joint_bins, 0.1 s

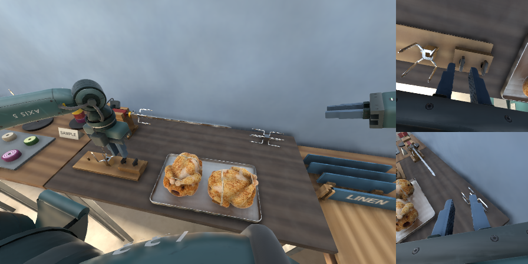R joints 57 44 -31 78 -73 75 -51, 585 -211 227, 30 84 -46, 94 -34 0, 26. L joints 104 90 -107 125 -92 87 42, 328 383 92, 0 0 -100, 12 -99 0, 24. Torso joints 391. Base. Camera 108 29 476, 70 25 -67, 34 -94 0

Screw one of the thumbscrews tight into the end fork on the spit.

128 128 128 128 128 128 128 60 127 128 127 128 127 127 130 55 128 128 128 128
